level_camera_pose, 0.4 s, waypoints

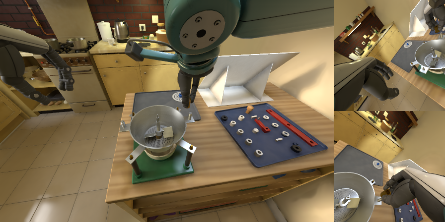R 57 197 260, 1 100 -1, 37 0 93, 11, tips 15 33 124, 24 59 125, 6 58 125. L -235 136 210, 0 100 0, -17 0 -99, 35, tips 15 -22 124, 24 -72 125, 6 -72 125. Base. Camera 1299, 0 67 74, 100 0 0
R514549315501600499537500593011t500500500i500500500m500500500 L441534303500600500483500401035t500500500i500500500m500500500 B500500500

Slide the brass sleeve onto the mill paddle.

R494549310501600499537500593000t501512496i499493498m500495498 L441534303501600500483500401035
